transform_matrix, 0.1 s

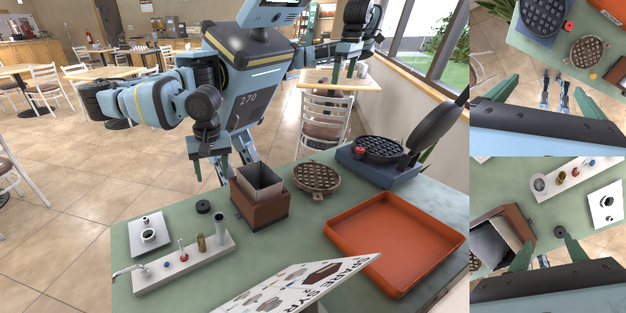R 350 -431 189, 0 0 -100, -44 -90 0, 62. L 399 166 358, 0 1 -100, 0 -100 -1, 110. Base. Camera 759 -692 555, -64 54 -54, 66 75 -3
right matrix: 0.897 -0.442 0.000 0.350 -0.442 -0.897 0.004 -0.431 -0.002 -0.003 -1.000 0.189; gripper: 0.062
left matrix: 1.000 0.000 0.001 0.399 0.000 -1.000 0.006 0.166 0.001 -0.006 -1.000 0.358; gripper: 0.110
base: 0.000 0.000 0.000

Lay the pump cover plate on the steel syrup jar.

right matrix: 0.859 -0.512 0.001 0.331 -0.512 -0.859 -0.006 -0.478 0.004 0.005 -1.000 0.173
left matrix: 1.000 0.000 0.001 0.399 0.000 -1.000 0.007 0.166 0.001 -0.007 -1.000 0.358
